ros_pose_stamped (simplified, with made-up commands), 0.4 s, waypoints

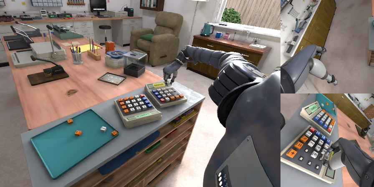R 207 -735 76, 0 0 -100, 83 56 1, 7, tips 15 31 124, 15 61 125, 6 45 63, -10 43 56, -22 41 51. L 503 197 294, 0 0 -100, -100 0 0, 96, tips 15 12 123, 21 -106 124, 4 -106 125, -13 -107 122, -28 -104 102. Base. Camera 255 123 534, 13 -83 -55, -98 -19 6
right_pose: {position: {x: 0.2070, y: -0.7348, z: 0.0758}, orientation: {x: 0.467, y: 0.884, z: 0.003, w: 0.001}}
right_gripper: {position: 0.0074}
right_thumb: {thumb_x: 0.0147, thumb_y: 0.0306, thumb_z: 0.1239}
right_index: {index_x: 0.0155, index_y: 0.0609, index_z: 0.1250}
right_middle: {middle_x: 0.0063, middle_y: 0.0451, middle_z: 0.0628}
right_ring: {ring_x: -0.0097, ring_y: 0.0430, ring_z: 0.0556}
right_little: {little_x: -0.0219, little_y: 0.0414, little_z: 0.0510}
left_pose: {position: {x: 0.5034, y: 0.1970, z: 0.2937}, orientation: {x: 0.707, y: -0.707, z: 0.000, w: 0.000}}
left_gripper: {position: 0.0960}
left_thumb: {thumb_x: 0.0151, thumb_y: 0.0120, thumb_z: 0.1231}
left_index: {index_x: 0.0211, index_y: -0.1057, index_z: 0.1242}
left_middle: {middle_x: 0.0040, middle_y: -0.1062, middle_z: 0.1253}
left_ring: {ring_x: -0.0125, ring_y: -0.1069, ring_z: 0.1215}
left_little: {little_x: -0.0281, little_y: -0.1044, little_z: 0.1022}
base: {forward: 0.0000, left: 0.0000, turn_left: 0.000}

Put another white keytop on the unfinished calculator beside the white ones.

right_pose: {position: {x: 0.2070, y: -0.7348, z: 0.0638}, orientation: {x: 0.478, y: 0.878, z: 0.037, w: 0.018}}
right_gripper: {position: 0.0000}
right_thumb: {thumb_x: 0.0160, thumb_y: 0.0445, thumb_z: 0.1199}
right_index: {index_x: 0.0175, index_y: 0.0482, index_z: 0.1209}
right_middle: {middle_x: 0.0063, middle_y: 0.0451, middle_z: 0.0627}
right_ring: {ring_x: -0.0098, ring_y: 0.0432, ring_z: 0.0554}
right_little: {little_x: -0.0213, little_y: 0.0406, little_z: 0.0511}
left_pose: {position: {x: 0.5041, y: 0.1970, z: 0.2941}, orientation: {x: 0.707, y: -0.707, z: 0.000, w: 0.000}}
base: {forward: 0.0001, left: 0.0000, turn_left: 0.000}
